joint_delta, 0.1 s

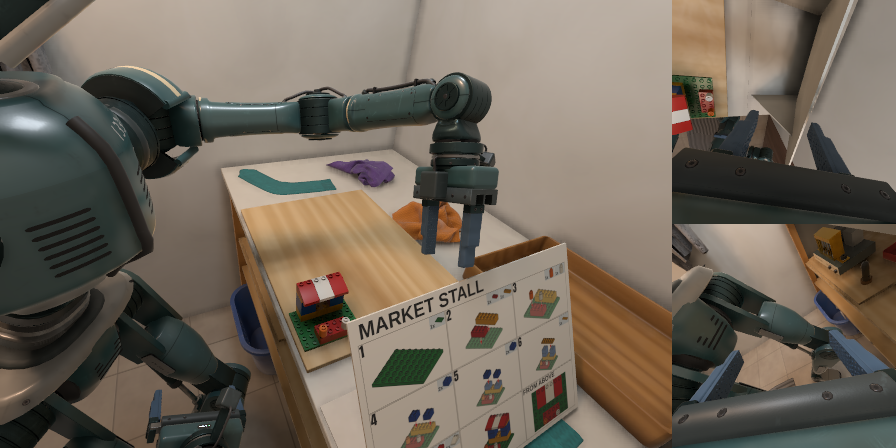R joints 3 37 -43 109 -86 76 -66, 191 -40 781, -48 77 -42, 87 36 -35, 110. L joints 90 25 -70 72 98 -87 -104, 565 61 1083, 7 -43 -90, 45 -79 42, 64. Torso joints 392. Base. Camera 413 -305 1361, -2 82 -57, 99 8 8

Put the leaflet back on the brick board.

L514431528336528485409500 B500500500
